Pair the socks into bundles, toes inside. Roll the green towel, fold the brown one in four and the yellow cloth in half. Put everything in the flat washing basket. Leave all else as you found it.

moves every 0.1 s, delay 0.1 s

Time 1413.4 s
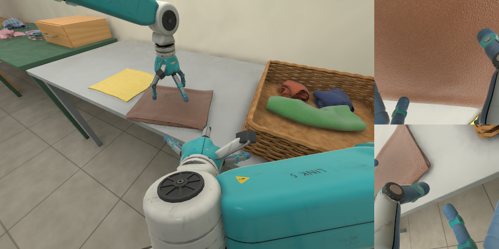C546 R509568298519557580488582445028t500479623i596500609m500520623r405500610e570524261 L483568361500600501423500436119t500567623i596500608m500434623r407500611e436488312 E513546

R497503485502497493500 L499506499
R497505484502497493500 L500509499
R497505484503497493500 L500510499
R498505486503497493500 L500511499
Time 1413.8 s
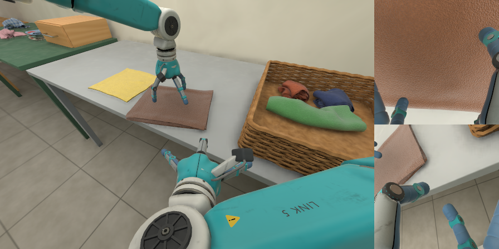C546 R508570291521551583499585448028t500479623i596500609m500520623r405500610e566525259 L483572361500600500423500436120t500567623i596500608m500434623r407500611e438491311 E513546

R498504490502497493500 L499511500
R498502493502497494500 L500510499
L500508499
R500499498 L500507499
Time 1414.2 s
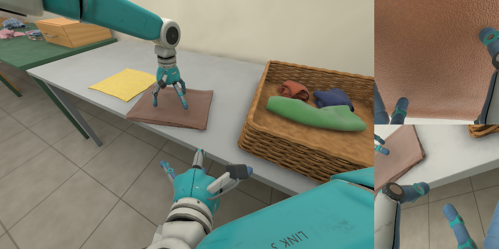C546 R507571288522547585508586450028t500479623i596500609m500520623r405500610e564526259 L483576361500600500423500436120t500567623i596500608m500434623r407500611e441494310 E513546

R500499499500500499500 L499506500
L500505500
R500499500500500500500 L500505499
L500504499
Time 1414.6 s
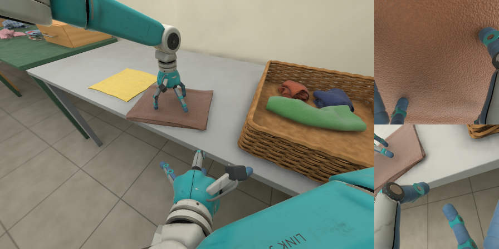C546 R507571288522547585509586450028t500479623i596500609m500520623r405500610e563526259 L483579361500600500423500436120t500567623i596500608m500434623r407500611e443496308 E513546

L500502499
R499498499
hold
hold
L503499498500499500500
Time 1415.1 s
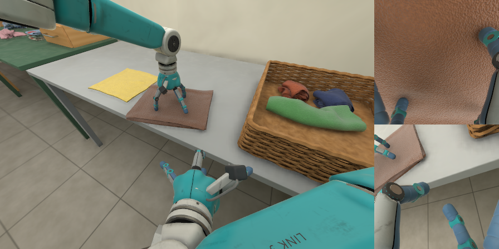C546 R507571288522547585508586450028t500479623i596500609m500520623r405500610e563526259 L483581361500600501423500436121t500567623i596500608m500433623r407500611e444497308 E513546

L507499497500498500500
L510499497500497500500t500499501
L509499497500496500500
L509499498500493500500
